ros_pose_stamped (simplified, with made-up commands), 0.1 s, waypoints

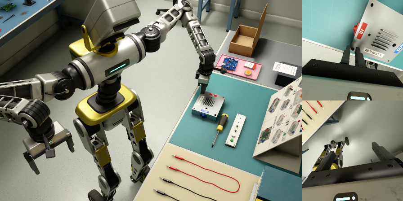R 310 -394 1199, 0 0 -100, 0 -100 0, 110. L 214 430 904, 0 1 -100, 51 -86 -1, 15. Base. Camera 936 -515 2005, -54 45 -71, 65 76 -2
right_pose: {position: {x: 0.3099, y: -0.3940, z: 1.1986}, orientation: {x: -1.000, y: -0.001, z: 0.000, w: 0.000}}
right_gripper: {position: 0.1100}
left_pose: {position: {x: 0.2136, y: 0.4298, z: 0.9043}, orientation: {x: -0.964, y: -0.266, z: -0.001, w: 0.004}}
left_gripper: {position: 0.0155}
base: {forward: 0.0000, left: 0.0000, turn_left: 0.000}

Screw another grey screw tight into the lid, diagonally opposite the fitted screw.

right_pose: {position: {x: 0.3098, y: -0.3941, z: 1.1989}, orientation: {x: -1.000, y: -0.001, z: 0.000, w: 0.000}}
left_pose: {position: {x: 0.2138, y: 0.4300, z: 0.9051}, orientation: {x: -0.862, y: -0.507, z: 0.000, w: 0.004}}
